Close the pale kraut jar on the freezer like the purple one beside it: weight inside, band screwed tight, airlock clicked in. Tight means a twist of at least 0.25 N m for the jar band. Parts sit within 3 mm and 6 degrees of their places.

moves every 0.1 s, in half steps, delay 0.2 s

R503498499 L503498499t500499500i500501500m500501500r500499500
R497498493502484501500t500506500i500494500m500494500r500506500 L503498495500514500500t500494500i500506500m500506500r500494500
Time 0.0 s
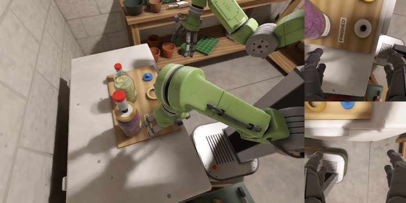C558 R534612403476596484466507594126t518426647i518574647m482574647r482426647e604584371 L510612300497599517590496544126t518574647i518426647m482426647r482574647e583579277

R491498484501462503500t500512500i500489500m500489500r500511500 L506498487501538503500t500488500i500512500m500512500r500488500
R483498476502436504500t500511500i500489500m500489500r500511500 L506498480501564503500t500489500i500512500m500512500r500488500
R475496469504414505500t500509499i500489499m500489499r500511499e474460514 L508496474502584504500t500491500i500511500m500511500r500489500e492492494
R470496462504400505500t500506500i500489500m500489500r500511500 L510496471501596506500t500494500i500511500m500511500r500489500
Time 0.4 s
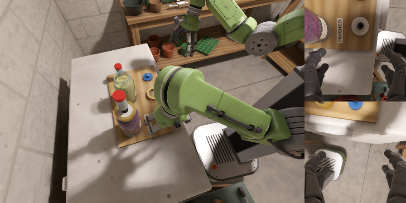C558 R531612400481596478435505576109t518438647i518562647m482562647r482438647e602581372 L511612297501598517599497510108t518562647i518438647m482438647r482562647e582578276

R469496460503394507500t500505500i500489500m500489500r500511500 L510496471499604504500t500495500i500511500m500511500r500489500
R469496460501394506500t500506500i500488500m500488500r500512500 L510498471501606503500t500495500i500511500m500511500r500489500
R471496458501392506500t500507500i500489500m500489500r500511500 L510496471502608501500t500493500i500511500m500511500r500489500
R475496456501392503500t500508500i500489500m500489500r500511500 L512494472500606500500t500492500i500511500m500511500r500489500
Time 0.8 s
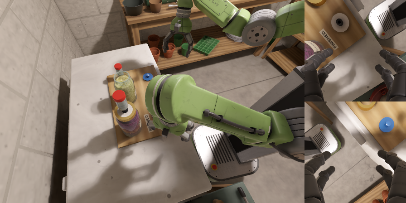C558 R525612392497596472401501517091t518444647i518551647m482551647r482449647e593571375 L512612291509598515584500446091t518556647i518449647m482449647r482551647e580573275

R477496453499394502500t500508500i500488500m500488500r500512500 L513494470499606502500t500491500i500511500m500511500r500489500
R479496449499394502500t500508500i500488500m500488500r500512500 L513496470499606502500t500491500i500512500m500512500r500488500
R482496449499392502500t500509500i500488500m500488500r500512500 L512496472500606500500t500491500i500512500m500512500r500488500
R485496448500392500500t500509500i500488500m500488500r500512500 L512496472500606500500t500492500i500512500m500512500r500488500
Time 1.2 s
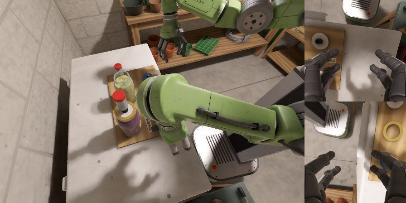C558 R519611382517596477420500440068t518454647i518537647m482537647r482463647e582559374 L515611285516599504520500402068t518546647i518462647m482462647r482538647e580564275

R486496447500394500500t500511500i500495500m500495500r500505500 L513496470500606500500t500490500i500505500m500505500r500495500
R487496445499394502500t500512500i500494500m500494500r500506500 L515496471500606500500t500488500i500505500m500505500r500495500
R490496444499394502500t500512500e486498464 L515496471500606500500t500488500
R492496444499394502500t500504499i500491498m500491498r500509498 L516496470497606501500t500492498i500515496m500515496r500485496
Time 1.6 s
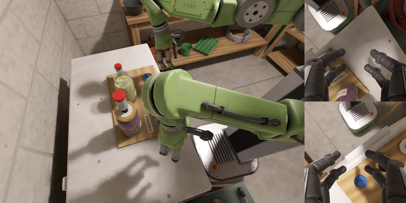C558 R516611371529596497489500401046t518466647i518528647m482528647r482472647e575551368 L517611279514599491443501418046t518534647i518472647m482472647r482528647e584560275

R494496445499392502500t500514496i500476492m500476492r500524492e503510463 L516496470497606501500t500498500i500501500m500501500r500499500
R496496446500392500500t500503499i500497499m500497499r500503499e513518467 L515496471494606501500t500499500
R497498447500394500500t500501501i500507502m500507502r500493502e520522470 L515498471488604504500
R498498446500394500500e529526476 L515498471479602505500e567506495
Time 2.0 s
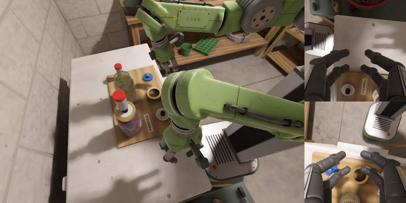C558 R513610360522596518564500423017t518479644i518512643m482512643r482488643e576553361 L519610272502598482401499483034t518527647i518477646m482477646r482523646e594560274

R500496447499392502500i500508502m500508502r500492502 L516496472474602509500e578518493
R502496448499392502500 L516496472469598517500
R502498448500394500500 L520500468462594527500
R502496448503394502500 L520500463460584541500
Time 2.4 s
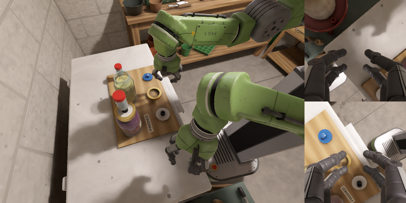C558 R512610347499596529600500504034t518475647i518525647m482525647r482475647e584558357 L522609265471591470423496564036t518526647i518474647m482474647r482526647e612565272

R503498449507394505500 L520502463462570549500
R505496450505394506500 L518502471469554549500
R504498452507394507500e529504510 L515502479477538540500e597544496
R502500451510398521500e525504510 L509502487486522524500e557540502
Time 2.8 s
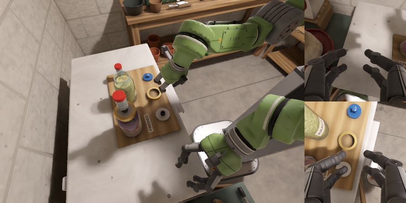C558 R512609337477594524573500568034t518475647i518525647m482525647r482475647e594560358 L524609258434570472460498592036t518526647i518474647m482474647r482526647e642572268

R503502449511406541500
R508502450506414558500
R508500450503422563500
R508498457499438555500
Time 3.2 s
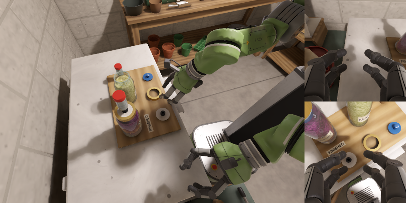C558 R511609325443582504510502599034t518475647i518525647m482525647r482475647e611564366 L524609257424561475469501595036t518526647i518474647m482474647r482526647e649577269

R507500468498454542500
R502502482497474525500
R500504493498490511500
hold
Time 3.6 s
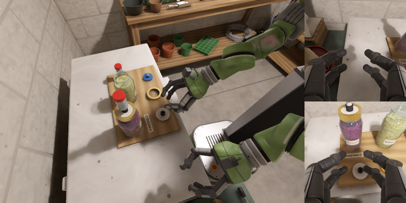C558 R512608317423561480474500597034t518475647i518525647m482525647r482475647e622569375 L525609257424561475469500595036t518526647i518474647m482474647r482526647e649577269

R499500502500500500500
hold
R502500501
hold
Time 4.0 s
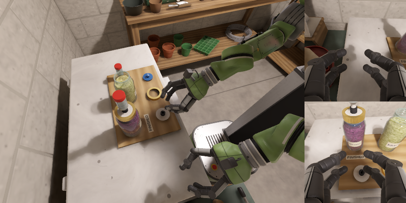C558 R512608317423560479473500596034t518475647i518525647m482525647r482475647e623569375 L525609257425561475469500595036t518526647i518474647m482474647r482526647e649577269

hold
L503498499
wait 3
B500497500
B500490501
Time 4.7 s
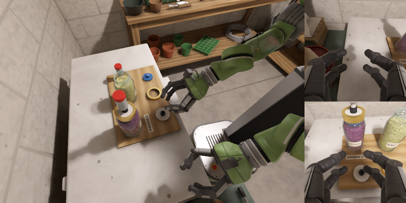C558 R512609317423560479473500596034t518475647i518525647m482525647r482475647e623569375 L525609257425561475469500595036t518526647i518474647m482474647r482526647e649577269

B501480503
L499498509499500502500 B501469505
B501460506
B501453507
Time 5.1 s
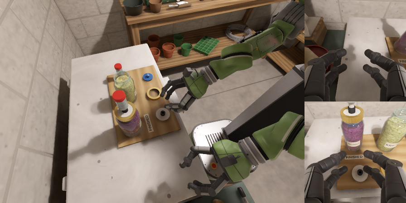C558 R511608321423560479473499596034t518475647i518525647m482525647r482475647e621569383 L524609260424561475468500595036t518526647i518474647m482474647r482526647e647577276

B502447508
B502442508
B502440508
L501500498 B502440509
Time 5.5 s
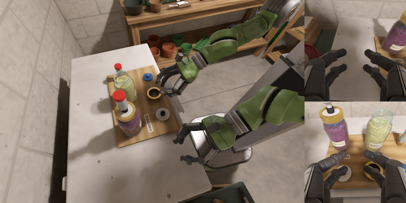C558 R506609340424560477471500596034t518475647i518525647m482525647r482475647e614569404 L520608280425560473466500594036t518526647i518474647m482474647r482526647e643577298

B502440509
B501443508
B501448507
B501454507
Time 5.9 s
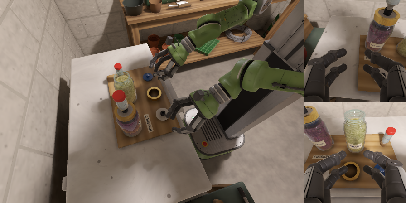C558 R499609362424560475468500595034t518475647i518525647m482525647r482475647e605569429 L515609302426560471464500593036t518526647i518474647m482474647r482526647e638577324

B501461506
B501469505
B501479503
B501490501
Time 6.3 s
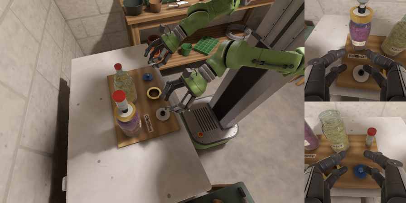C558 R493609378425560473466500594034t518475647i518525647m482525647r482475647e599569445 L511608319426560469462501593036t518526647i518474647m482474647r482526647e634577341

hold
hold
hold
hold
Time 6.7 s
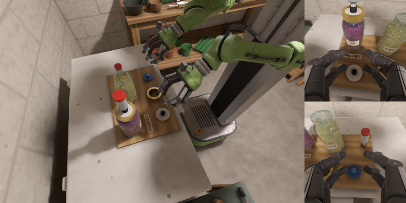C558 R492609381425560473466500594034t518475647i518525647m482525647r482475647e598569447 L510609322426560469462500592036t518526647i518474647m482474647r482526647e633577343

hold
R499504504 L498502506
R496522499 L496524502
R488546492e490530490 L494548498e497504501
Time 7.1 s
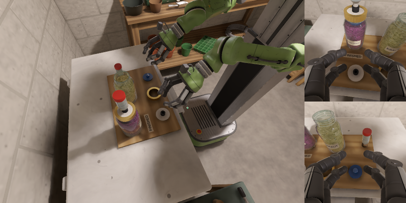C558 R492609381425560473466500594034t518475647i518525647m482525647r482475647e598569447 L510609322426560469462500592036t518526647i518474647m482474647r482526647e633577343

R484566489499502502500 L491568496499502502500
R482576488 L491580496
R488564489 L492568497502502501500
R495548497 L497550501
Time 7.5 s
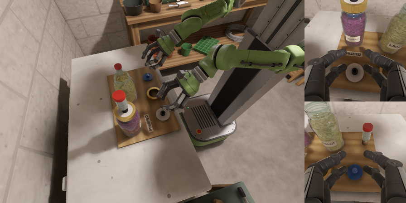C558 R489620379424560473467500594034t518475647i518525647m482525647r482475647e595576445 L508620322426560469462501593036t518526647i518474647m482474647r482526647e631580343

R500524500 L502524501
L503508502
hold
hold
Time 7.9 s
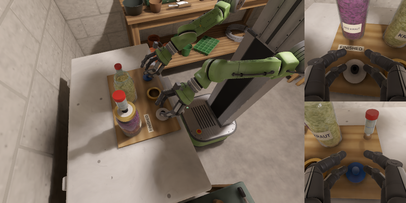C558 R488629378424560473467500594034t518475647i518525647m482525647r482475647e594578443 L507629321426560470463500593036t518526647i518474647m482474647r482526647e630581343

hold
R502500501 L500498500
hold
L499498497
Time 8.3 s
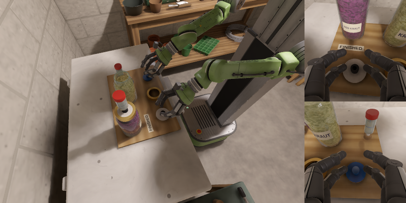C558 R488629378424560473467500594034t518475647i518525647m482525647r482475647e594578444 L507630321426560470463500593036t518526647i518474647m482474647r482526647e630581343

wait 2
L502498501
hold
R500506500 L500506500
R497516498 L497518498
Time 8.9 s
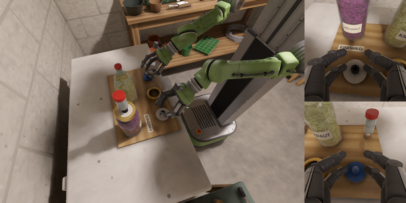C558 R488629378424560473467500594034t518475647i518525647m482525647r482475647e594578444 L507629321425560470463500593036t518526647i518474647m482474647r482526647e630581344

R492524497 L492524497
R492522497 L492524497
R497518498 L495516497
hold
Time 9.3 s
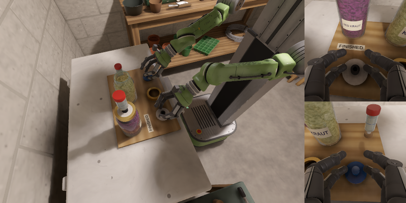C558 R486633378424559473467500594034t518475647i518525647m482525647r482475647e592579442 L505634320425560470463500593036t518526647i518474647m482474647r482526647e628583344

hold
hold
R502500501
L502500501
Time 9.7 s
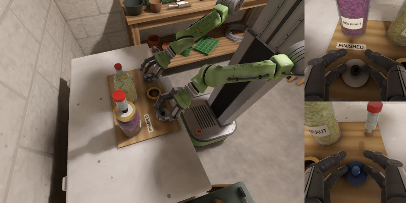C558 R486634377424559473467500594034t518475647i518525647m482525647r482475647e592579442 L505635320425560470463500593036t518526647i518474647m482474647r482526647e628583344

L502498501
R502498501 L502482501
R502496501 L504466501
L511468505500498500500
R500496500 L513480506
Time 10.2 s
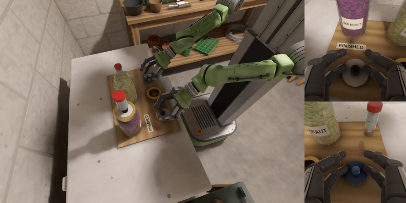C558 R486634378424560473467500594034t518475647i518525647m482525647r482475647e592579442 L505632320425560470463500593036t518526647i518474647m482474647r482526647e628582344

L509490504
hold
hold
hold
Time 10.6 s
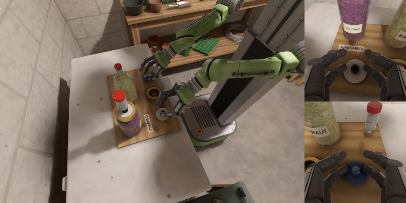C558 R486633378424560473467500594034t518475647i518525647m482525647r482475647e592579442 L507629321426560470462500593036t518526647i518474647m482474647r482526647e630581343

hold
L502500501
hold
L503500502
hold
L502500501
hold
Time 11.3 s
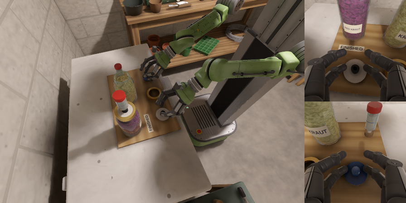C558 R486633377424560473467500594034t518475647i518525647m482525647r482475647e592579442 L508629321426560470462500593036t518526647i518474647m482474647r482526647e630581343

Rm500491500r500509500
Rm500483495r500517495
Rm500483494r500517494
Rm500483493r500517493
Rm500483492r500517492
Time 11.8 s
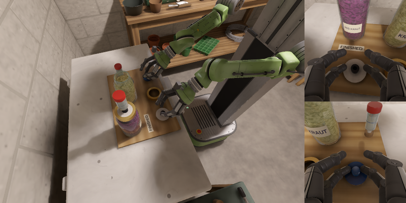C558 R486633378424560473467500594034t518475647i518525647m482515645r482485644e592579442 L507629321426560470462500593036t518526647i518474647m482474647r482526647e630581343

hold
hold
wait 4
L497512498
L492524497
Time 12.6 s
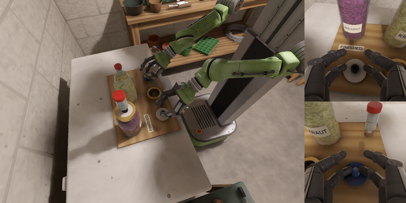C558 R486633377424560473467500594034t518475647i518525647m482514644r482486644e592579442 L507629321426560470462500593036t518526647i518474647m482474647r482526647e630581343

L492524497
L495520497
L498512499
hold
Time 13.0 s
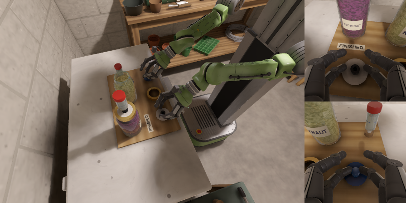C558 R486633377424560473467500594034t518475647i518525647m482514644r482486644e592579442 L506634320426560470462500593036t518526647i518474647m482474647r482526647e628583343

hold
hold
L505498503
L507498505
L508498503
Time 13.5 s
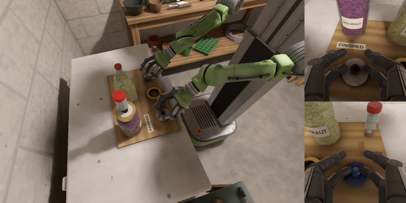C558 R486633377424560473467500594034t518475647i518525647m482514644r482486644e592579442 L506634321426560470462500593036t518526647i518474647m482474647r482526647e628583343

hold
hold
hold
Lm500510501r500490501
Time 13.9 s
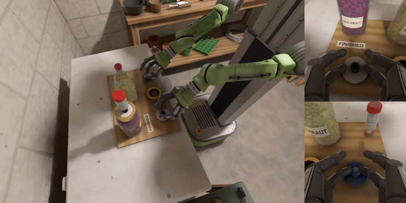C558 R486633377424560473467500594034t518475647i518525647m482514644r482486644e592579442 L507634321426560470462500593036t518526647i518474647m482474647r482526647e629583343

Lm500518495r500482495
Lm500518494r500482494
Lm500517493r500483493
Lm500517493r500483493
Lm500517493r500483493
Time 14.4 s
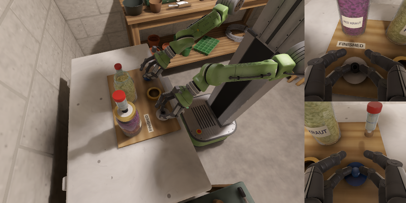C558 R486633377424560473467500594034t518475647i518525647m482514644r482486644e592579442 L507634321426560470462500593036t518526647i518474647m482484645r482516645e629583343

hold
hold
hold
R502478501
R503456499
